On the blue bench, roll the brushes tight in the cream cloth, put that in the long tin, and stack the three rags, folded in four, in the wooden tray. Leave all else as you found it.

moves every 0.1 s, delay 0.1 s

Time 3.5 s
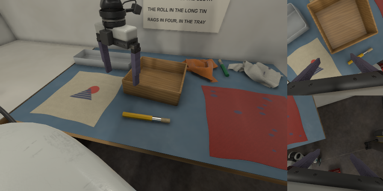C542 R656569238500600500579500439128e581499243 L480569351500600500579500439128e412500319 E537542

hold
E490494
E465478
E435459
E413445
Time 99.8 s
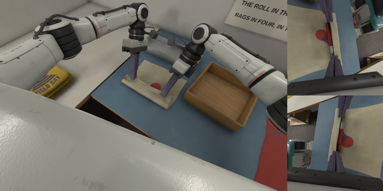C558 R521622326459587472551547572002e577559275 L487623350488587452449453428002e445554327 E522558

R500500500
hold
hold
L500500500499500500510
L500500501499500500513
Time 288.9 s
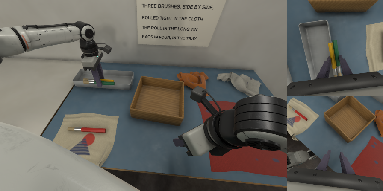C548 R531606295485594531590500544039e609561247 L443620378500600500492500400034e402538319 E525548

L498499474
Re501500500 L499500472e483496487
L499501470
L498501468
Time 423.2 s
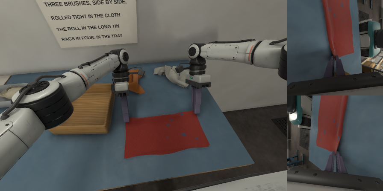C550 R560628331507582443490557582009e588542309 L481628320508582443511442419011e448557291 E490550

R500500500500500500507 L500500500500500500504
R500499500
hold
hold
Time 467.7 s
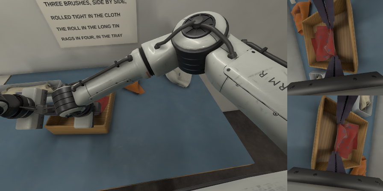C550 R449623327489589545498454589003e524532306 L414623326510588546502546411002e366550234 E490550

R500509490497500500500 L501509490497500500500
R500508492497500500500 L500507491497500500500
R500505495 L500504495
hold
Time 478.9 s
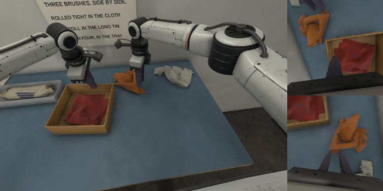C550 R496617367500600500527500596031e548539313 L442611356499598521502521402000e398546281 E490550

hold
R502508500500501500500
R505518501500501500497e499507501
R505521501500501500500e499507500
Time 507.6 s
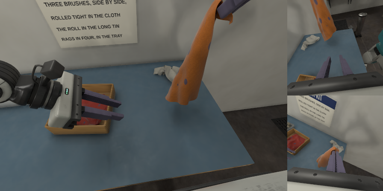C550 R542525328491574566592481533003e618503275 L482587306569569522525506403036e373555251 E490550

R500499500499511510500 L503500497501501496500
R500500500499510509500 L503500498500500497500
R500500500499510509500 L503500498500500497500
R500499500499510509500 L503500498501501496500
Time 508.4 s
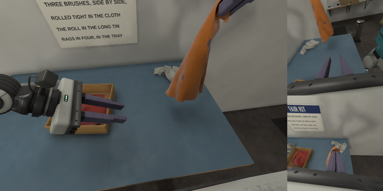C550 R542525328491574566599512499003e618502274 L485587304577560522523506403036e372558246 E490550

R500499500499510509500 L503500498501501496500
R500499500499510509500 L502500498501500496500
R500499500499510509500e500498497 L503500497501500496500e498499495
R500499500499510509500 L503500497501501497500
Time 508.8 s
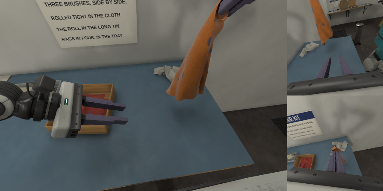C550 R542525328491574567596524485003e617502274 L486587303580555522523506403036e371560244 E490550

R500500500498510509500 L503500498501501497500
R500500500499506506500 L502500499
R500500500500502502500
hold
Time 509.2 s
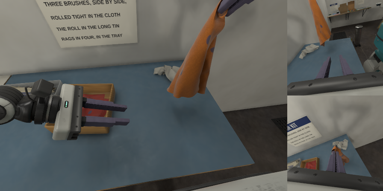C550 R542524328491574566591534474003e618501273 L487586302583552522522506403036e371560243 E490550

hold
hold
hold
hold
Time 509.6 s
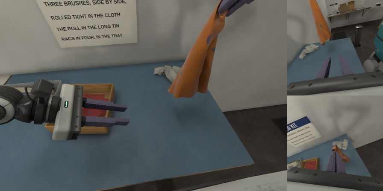C550 R542524328491574566591534474003e618501273 L487586302583552522522506403036e371559243 E490550

hold
hold
hold
hold
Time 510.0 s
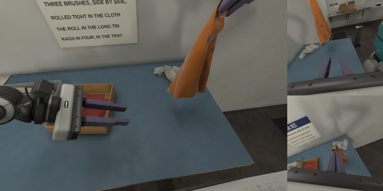C550 R542524328491574566591534474003e618501273 L487587302582552522522506403036e371559243 E490550

hold
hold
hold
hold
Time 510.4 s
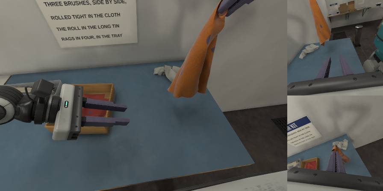C550 R542524328491574566591534474003e618501273 L487587302582552522522506403036e371559243 E490550

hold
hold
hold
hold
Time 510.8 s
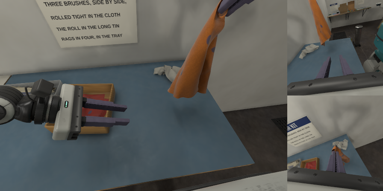C550 R542524328491574566591534474003e618501273 L487587302582552522522506403036e371559243 E490550

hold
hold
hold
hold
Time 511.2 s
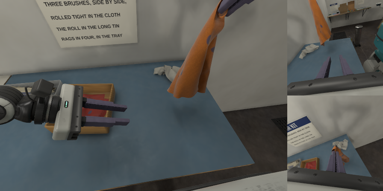C550 R542524328491574566591534474003e618501273 L487587302583552522522506403036e371559243 E490550

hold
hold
R499497499 L503505511500501497500
R499493499 L507509522500503495503
R498492499 L509511525501503495500
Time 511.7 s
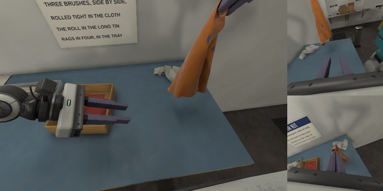C550 R542523328491574566591534474003e617501274 L488588306584550521521505402036e372561244 E490550

R498493499 L509510524501503495500
R498493498 L510510523501502494500
R498493498 L512509522501501494500
R498493498 L513509521500501495500
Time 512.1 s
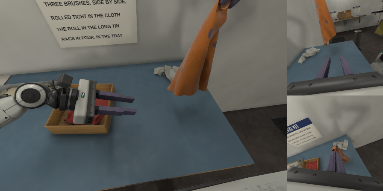C550 R541520327491574566591534474003e616499274 L492593316589542517517505402039e378569251 E490550

R499494498 L514509520500502496500
R499494499 L515509519500501495503
R498494499 L517508518500501495500
R498494498 L518508518500501496500
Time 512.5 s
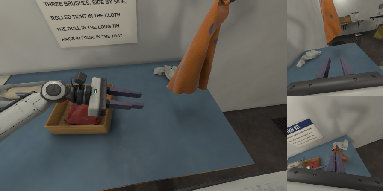C550 R541517326491574566591534474003e615498274 L499597325593535515515503401039e387576257 E490550

R499494498 L520508517500500496504
R499494498501500500500 L521508516499500496500e522509513
R499494498 L522507516499500496500e524508514
R498495499501500500500 L524507515500500496500e526509513
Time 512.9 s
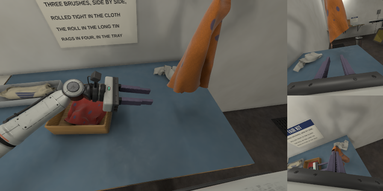C550 R540515325491574567591534475003e614496274 L508600332595529513513501401043e397582263 E490550

R498496499 L524507513499500496500e525509511
R499497499 L515504508e515505507
Le504501502
hold
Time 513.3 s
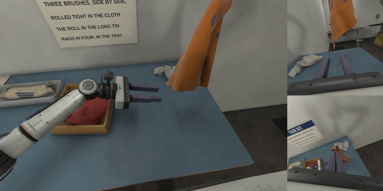C550 R539513325491573567591534475003e613495273 L517602337596524512513499401043e407585267 E490550

hold
hold
L500500500
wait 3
L509498502501500498500
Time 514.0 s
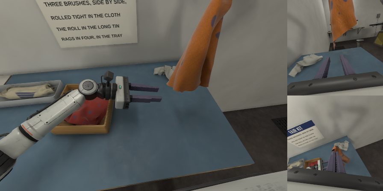C550 R539513325491573567591534475003e613495273 L516602337596525513513500401043e407585267 E490550

L519496503
L524496504500500498500
L525496504500500498497
L525498504
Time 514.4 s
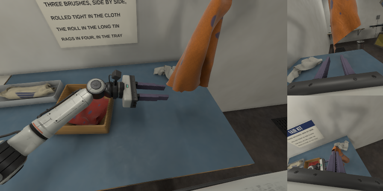C550 R539513325491573567591534475003e613495273 L525601338597522512513500401043e412586270 E490550

L525498504500500499495e517498509
L526499504500500499495e518497509
L527499504500499500495
L528500503500500500495
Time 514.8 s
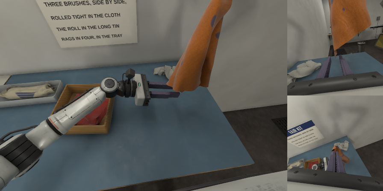C550 R539513325491573567591534475003e613495273 L536600340597520512513500401033e421586273 E490550

L527500504500500500495
L517500503500499500496
hold
hold
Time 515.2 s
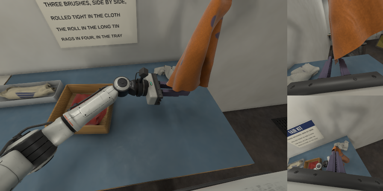C550 R539513325491573567591534475003e613495273 L545600341597521513513499401026e430585276 E490550

hold
hold
L500500500500500500496
hold
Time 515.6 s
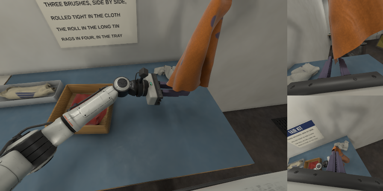C550 R539513325491573567591534475003e613495273 L545600341597521513513499401022e429585276 E490550

L500500500500500500496
hold
L500500500500500500496
hold
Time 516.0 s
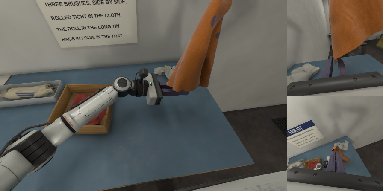C550 R539513325491573567591534475003e613495273 L545600341597521513513499401014e430585276 E490550

L500500500500500500496
hold
L500500500500500500497
hold
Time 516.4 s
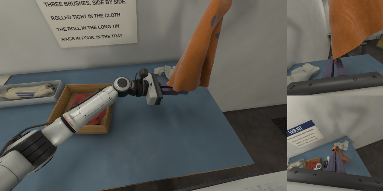C550 R539513325491573567591534475003e613495273 L545600341597521513513499401003e430585276 E490550

L500500500500500500497
hold
hold
R506500501499496497500 L491498498500500504500
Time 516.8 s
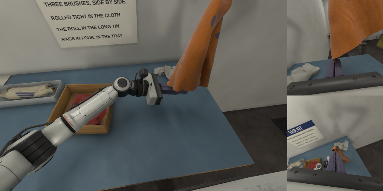C550 R539513325491573567591534475003e613495273 L545600341597521513513499401002e430585276 E490550

R512500503498491493500 L482496496499500507500
R513500504498489491500 L479495496499500508505
R513500503497489491500 L480495495499501508500e477481506
R513500502497490492500 L481495495499501508500e478480506
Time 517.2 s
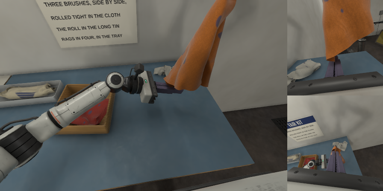C550 R544513326490576564596523487003e615498273 L538599339594530513514500401002e422581278 E490550

R513501502498490492500e505504496 L481495495499501508500e480481504
R512501502498489492500 L481495494499500508500e482482503
R511500502498489492500 L481495494499500508500e482481502
R511501502497489492500 L482496494498500507500e485482502
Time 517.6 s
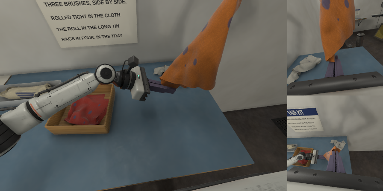C550 R550513327489580559599511503003e618500272 L529596337590542512514500401002e412572280 E490550

R511501502497489492500 L482496494498501507500
R511502501498488492500 L482495494499501508500
R510503501498488493500 L482495494499500508500
R510505500498489493500 L483496493499500508500
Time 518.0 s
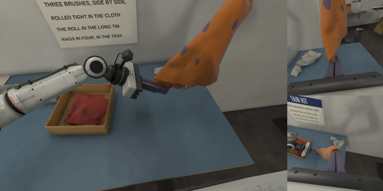C550 R555515328489584553597499523003e619503272 L520594334584554511513500401002e404563280 E490550

R510508500498489493500 L483496493499501508500
R510510500497488493500 L483496493499500508500
R509512499497488493500 L484495492498500508500
R508513499498488494500 L484495492498500508500
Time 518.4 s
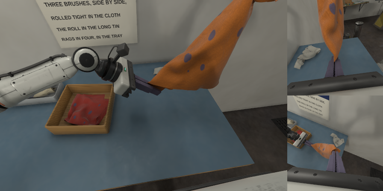C550 R559518328488587548592491538003e621506272 L513592331577562511514500401002e401558280 E490550

R508513499498488494500 L484495492499501508500e494482501
R509513499498488494500 L485495493499501508500e493481500
R508513498498488494500 L485495493499500508500
R508513498497488495500 L486495492499500508500
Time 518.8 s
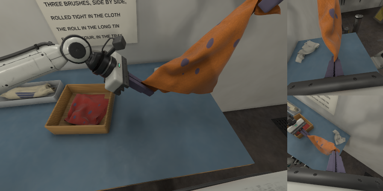C550 R563525327488590542581484557003e624511271 L505590327568573509513500401002e397548280 E490550

R508513498497487495500 L486494492499500507500
R508515499498487495500 L486494492498500507500
R507516498498488495500 L486494492498500508500
R507516498498488495500 L487493491499501508500
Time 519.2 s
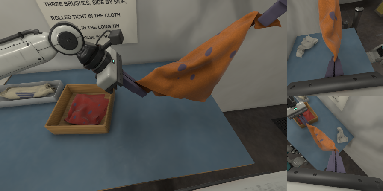C550 R566531326487592536567481572003e626515270 L499587324559580508513500401002e396542280 E490550

R507517498498487495500 L487493492499501508500
R506517498498487496500 L488493492499500508500
R505518498498487496500 L489493492499500508500
R504518497498487496500 L489492492499500508500
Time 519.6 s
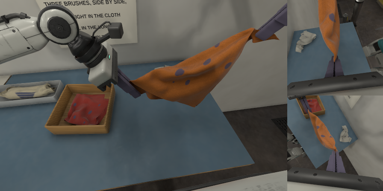C550 R569538325486594531552480583003e627518269 L494584321550586507513500401002e395538280 E490550

R504518498498487497500 L490492493498500508500
R503518498498487497500e504505494 L491492493498500508500
R503518498498487497500 L492491493499500508500
R502518498498487497500 L492490493499500508500
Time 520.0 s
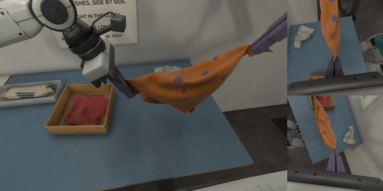C550 R570546324486596526532480592003e629522267 L490581318539592505513500401002e397532280 E490550

R502519498498487497500 L493490494499500508500
R502519499498487497500 L494490494499500508500
R502519499498487498500 L494490494499500508500
R501519499498487498500 L494490494498500507500
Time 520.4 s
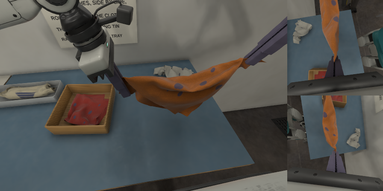C550 R571556324485597518509483598003e630525266 L486575314526596504513501401002e401524282 E490550

R501520499498487498500 L495489494498500507500
R501521498498487498500 L495489495499500508500
R501519498498488499500 L496490495499501508500e512483502
R500511499499492499500 L498493497
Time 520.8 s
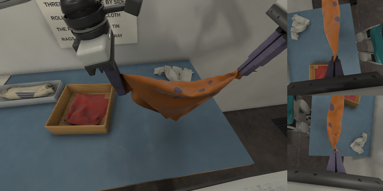C550 R572564323485598513492486599003e631527265 L484571312516599502513500401002e404520283 E490550

L499498499500500501500
L499500500
hold
hold
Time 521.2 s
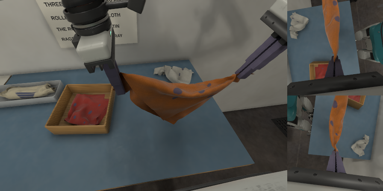C550 R572566323485598512487486598003e631528265 L484570312514599502513500401002e406517283 E490550

hold
hold
hold
hold
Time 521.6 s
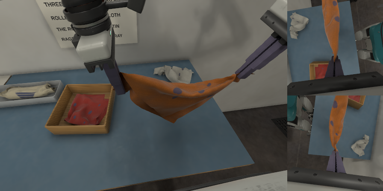C550 R572566323485598512487486598003e631528265 L484570312514599502513500401002e406517283 E490550

hold
hold
hold
hold
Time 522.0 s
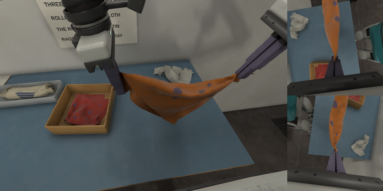C550 R572566323485598512487486598003e631528265 L484570312514599502513500401002e406517283 E490550

hold
hold
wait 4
R494500516 L493500515503500501500
R488500531 L487499530506500501500
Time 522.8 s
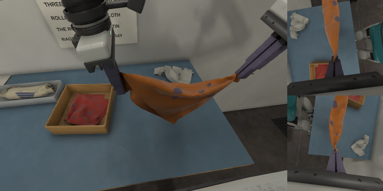C550 R571566324485598512487486598003e631528265 L483570313514599502513501401002e406517283 E490550

R486501534 L484500534506500500500
R488500530e486489521 L485500530506500500500
R490499525e487489517 L487499525506500501500
R491499521 L488499521505500501500
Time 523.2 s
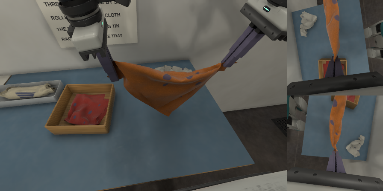C550 R566566338485598511487487598003e625523276 L477570326513599511513509401002e404518282 E490550

R491500516 L489500516503500501500
R492501512 L490502511502500501500
R493506507 L490506508
R494512504 L491511505
